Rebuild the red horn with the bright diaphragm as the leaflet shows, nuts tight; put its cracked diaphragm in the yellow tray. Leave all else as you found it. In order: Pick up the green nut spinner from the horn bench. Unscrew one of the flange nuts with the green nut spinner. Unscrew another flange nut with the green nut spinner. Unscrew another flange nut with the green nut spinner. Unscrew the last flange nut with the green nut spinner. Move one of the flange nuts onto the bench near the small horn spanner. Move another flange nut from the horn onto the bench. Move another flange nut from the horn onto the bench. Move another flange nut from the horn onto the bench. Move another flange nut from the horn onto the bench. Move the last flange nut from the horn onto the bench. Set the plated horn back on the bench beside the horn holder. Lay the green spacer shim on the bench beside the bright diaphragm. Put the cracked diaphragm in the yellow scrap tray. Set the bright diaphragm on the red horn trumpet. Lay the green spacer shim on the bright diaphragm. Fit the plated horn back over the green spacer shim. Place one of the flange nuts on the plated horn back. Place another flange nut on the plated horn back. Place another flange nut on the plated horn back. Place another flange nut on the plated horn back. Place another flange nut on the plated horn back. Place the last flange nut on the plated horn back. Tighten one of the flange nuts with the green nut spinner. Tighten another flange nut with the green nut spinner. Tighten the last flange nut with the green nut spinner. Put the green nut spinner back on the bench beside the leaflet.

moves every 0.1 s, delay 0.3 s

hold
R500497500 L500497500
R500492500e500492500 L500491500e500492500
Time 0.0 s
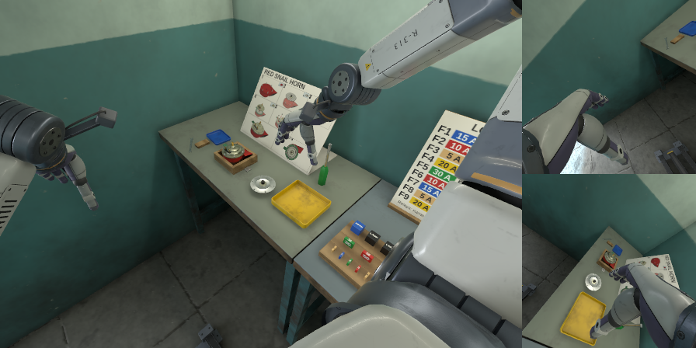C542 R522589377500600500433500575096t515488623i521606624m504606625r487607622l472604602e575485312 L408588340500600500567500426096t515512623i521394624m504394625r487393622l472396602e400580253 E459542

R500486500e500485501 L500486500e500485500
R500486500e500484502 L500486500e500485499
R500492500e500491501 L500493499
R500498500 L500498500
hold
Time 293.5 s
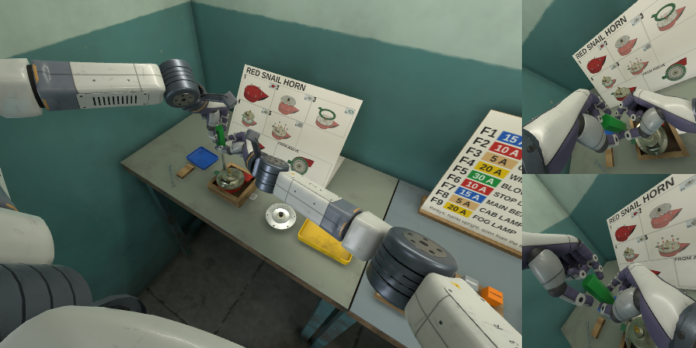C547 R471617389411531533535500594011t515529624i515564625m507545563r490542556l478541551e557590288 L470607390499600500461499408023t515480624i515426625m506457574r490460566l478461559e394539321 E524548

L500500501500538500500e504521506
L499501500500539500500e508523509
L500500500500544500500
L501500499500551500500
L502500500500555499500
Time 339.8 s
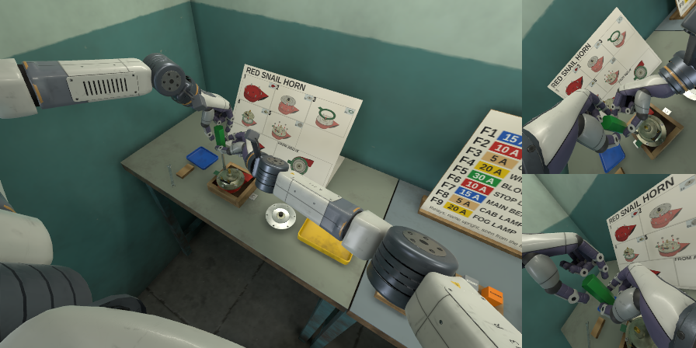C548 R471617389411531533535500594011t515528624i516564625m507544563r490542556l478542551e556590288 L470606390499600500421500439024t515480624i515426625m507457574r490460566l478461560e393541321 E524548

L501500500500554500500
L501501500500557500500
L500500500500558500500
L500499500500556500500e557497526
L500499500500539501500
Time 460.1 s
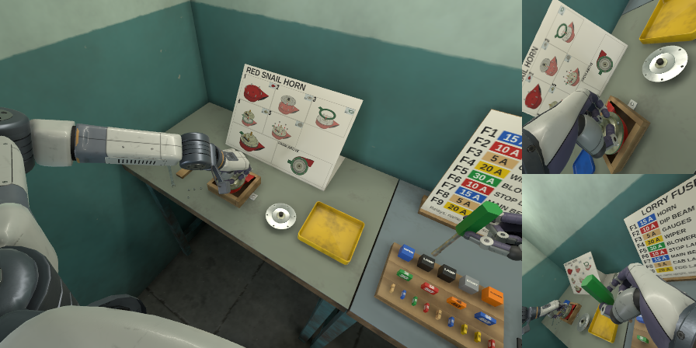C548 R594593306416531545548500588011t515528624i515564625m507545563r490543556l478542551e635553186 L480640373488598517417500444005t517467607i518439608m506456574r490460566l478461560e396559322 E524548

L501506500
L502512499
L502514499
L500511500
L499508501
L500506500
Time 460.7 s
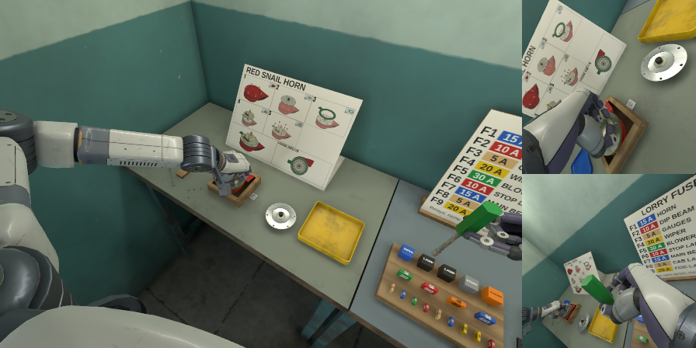C548 R594593306416531545548500588011t515528624i515564625m507545563r490543556l478542551e635553186 L481642373488598517417500443005t517467607i518439608m506456574r490460566l478461560e397560323 E524548

hold
hold
L500500500
hold
hold
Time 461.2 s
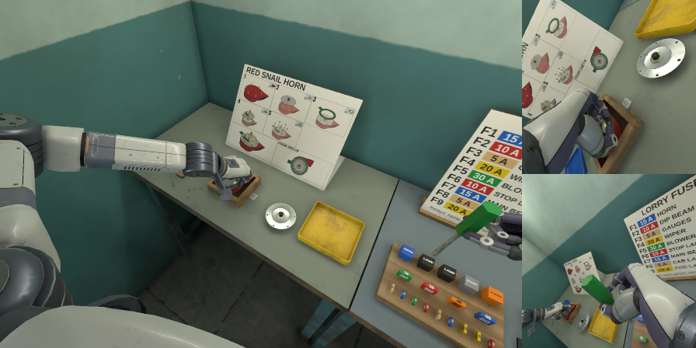C548 R594593306416531545548500588011t515528624i515564625m507545563r490543556l478542551e635553186 L481646373488598517418500443005t517467607i518439608m506456574r490460566l478461560e398562324 E524548

Lt501495499i501505500
hold
Li500505500
Lt500503500i500505500
Li501505500
Lt500502500i500501500
Lt500497499i500502498m500500498r500500499l501500499
Lt500496498i500502498m500500497r500500497l501500497
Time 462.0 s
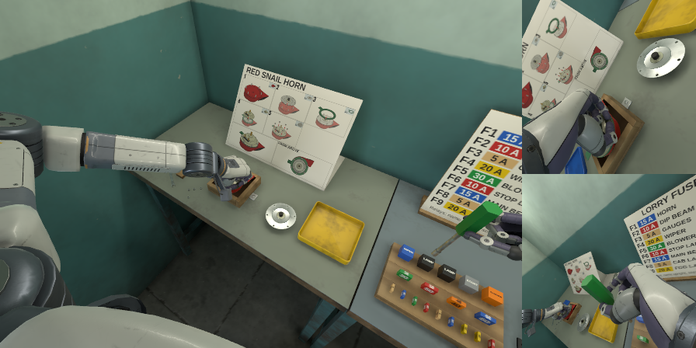C547 R594593306416531545548500588011t515528624i515564625m507545563r490543556l478542551e635553186 L481646373488598517418500443000t518464606i519444608m506456574r490460566l478461560e398562324 E524548

Lt500496499m500500497
Lm500500497r500500497l500500497
Lm500500497r500500497
Lm500500497l500499498
Lm500500497r500499498
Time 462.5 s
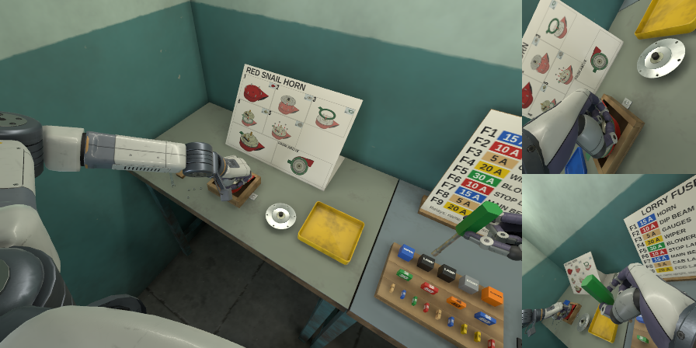C548 R594593306416531545548500588011t515528624i515564625m507545563r490543556l478542551e635553186 L481646373488598517418500443000t518465606i519447608m506456572r490460563l479461557e398562324 E524548

hold
hold
L500499500m500500499r500499499l500499499
L500498500
L500495500
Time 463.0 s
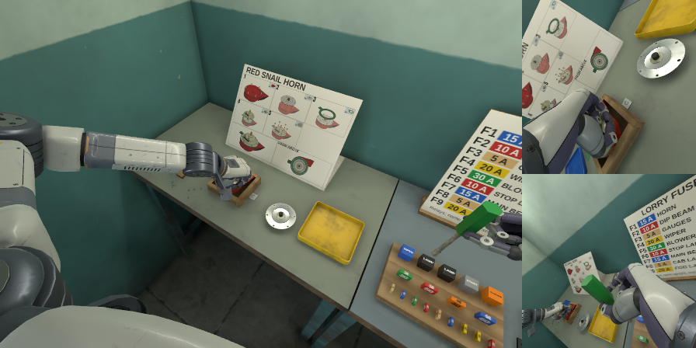C548 R594593306416531545548500588011t515528624i515564625m507545563r490543556l478542551e635553186 L481646373488598517418500443000t518464606i519447608m507456567r490459560l479460555e397562324 E524548

L499494500
L499493500
L498491500500497500500
L494484500500491500500
L488478500500485500500
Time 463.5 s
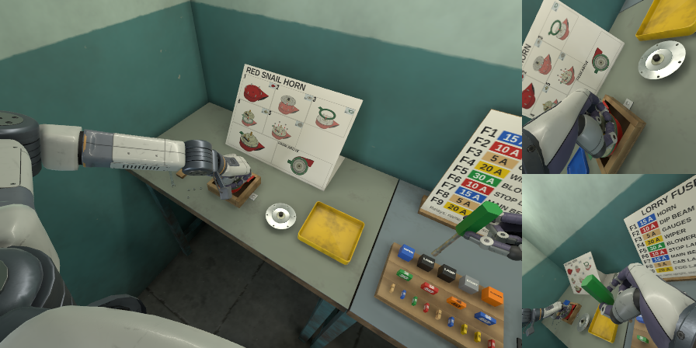C548 R594593306416531545548500588011t515528624i515564625m507545563r490543556l478542551e635553186 L481644373488598517417500444000t518464606i519447608m507456566r490459559l478459554e397561323 E524548

L476477500500478500500
L464480500500472500500
L454490499500469500500
L449501499500469500500e484495483
L454513499500469501500e491499490
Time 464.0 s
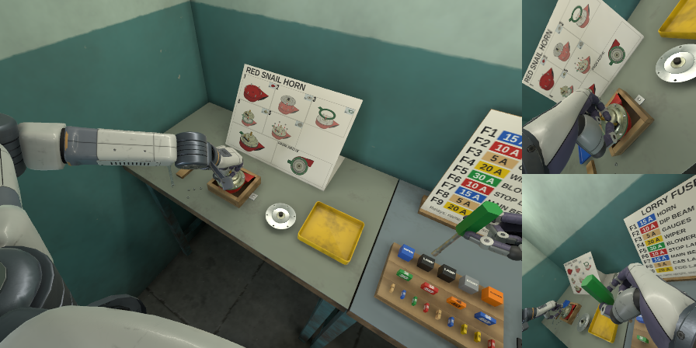C548 R594593306416531545548500588011t515528624i515564625m507545563r490543556l478542551e634553186 L473635372485598514434500425000t518464606i519447608m507456566r490459559l478459554e393559320 E524548

L463523500500469501500e499503499
L473535500500469500500
L480541501500470500500
L485539501500474501500
L489532501500480501500
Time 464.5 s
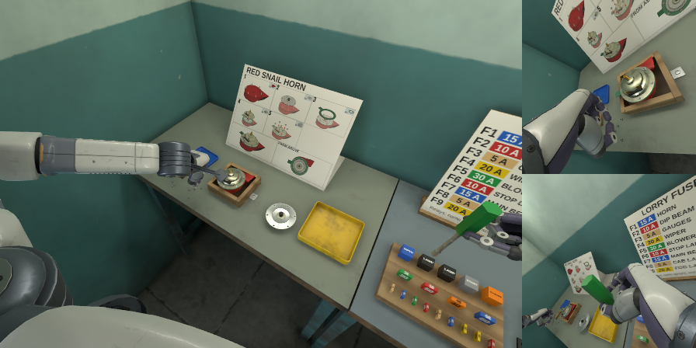C547 R594593306416531545548500588011t515528624i515564625m507545563r490543556l478542551e635553186 L453638372480598505479500402000t518464606i519447608m507456566r490459559l478459554e387558314 E524548

L493523500500488500500
L497515499500495500500
L499509500
L500505500
L500502500500500500500
